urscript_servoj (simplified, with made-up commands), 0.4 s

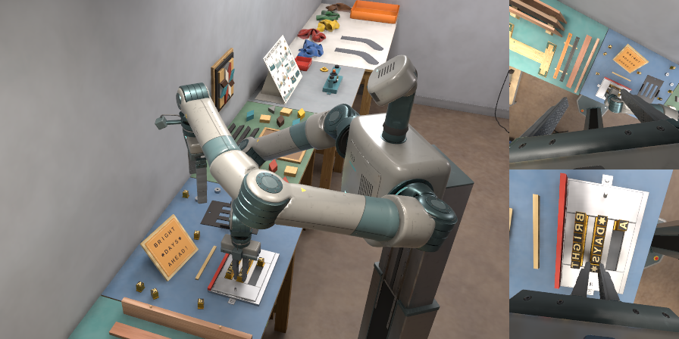R joints 42 44 -80 119 -131 86 17, 418 -199 40, 0 0 -100, -84 55 0, 19. L joints 107 1 -80 78 105 -103 81, 569 -103 544, 0 0 -100, 0 -100 0, 128. Torso joints 935. Base. Camera 729 989 1359, -23 -79 -57, -96 26 3
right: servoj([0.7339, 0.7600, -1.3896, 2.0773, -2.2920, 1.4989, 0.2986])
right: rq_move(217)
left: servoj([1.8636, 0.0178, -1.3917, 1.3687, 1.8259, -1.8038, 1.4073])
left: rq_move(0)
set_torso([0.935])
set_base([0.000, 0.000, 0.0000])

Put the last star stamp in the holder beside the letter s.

right: servoj([0.7353, 0.7617, -1.3880, 2.0824, -2.2883, 1.5016, 0.3001])
right: rq_move(191)
set_base([0.000, 0.000, -0.0001])
